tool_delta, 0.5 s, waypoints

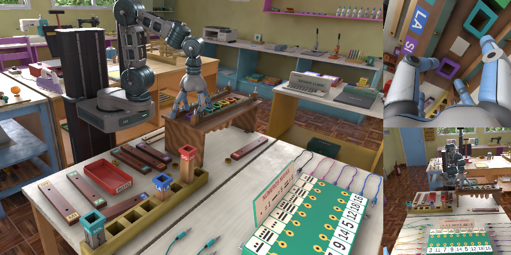R 23 424 1047, 2 100 2, 59 0 -81, 53, tips 0 -36 157, 97 0 156, 0 36 158, -98 0 156. Base. Camera 642, 2 44 90, 100 -5 0

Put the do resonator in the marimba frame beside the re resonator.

R502500429500500500502t500499500i525500484m500501500r477500485
